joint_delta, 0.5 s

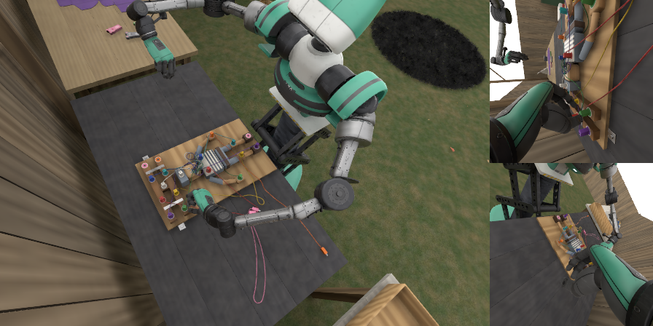R joints 75 72 -60 86 122 -95 -99, 454 -345 224, 19 8 -98, -39 92 0, 11, tips 22 31 124, 21 63 126, 5 50 120, -9 33 67, -20 34 60. L joints 70 42 -77 66 129 -56 -136, 608 135 74, 59 -37 -72, 53 85 0, 9, tips 22 -30 125, 21 -63 125, 5 -44 116, -9 -33 67, -20 -34 60. Torso joints 281. Base. Camera 671 409 928, -34 -33 -88, -83 55 12

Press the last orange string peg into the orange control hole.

R501500500501500500501501t500500500i500500500m500500500r500500500l501500500 L592595426551465234557499t501500499i500500500m500499501r500500501l501500500 B500500500
